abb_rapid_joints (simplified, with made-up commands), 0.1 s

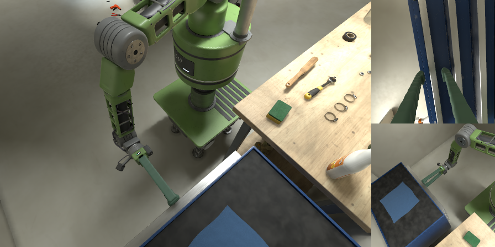R joints -13 85 81 -78 -87 -76, 604 440 916, -1 100 0, -1 0 -100, 64. Torso joints 96. Camera 618 536 1638, -29 -37 -88, -77 63 -1
MoveAbsJ [-12.7,84.7,81.4,-78.0,-86.9,-76.1], v10, fine, tool0;
g_MoveTo 63.6;
Set_torso [96.4];

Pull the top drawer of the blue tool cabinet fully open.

MoveAbsJ [-12.8,84.7,81.4,-77.9,-86.9,-76.1], v10, fine, tool0;
g_MoveTo 35.6;
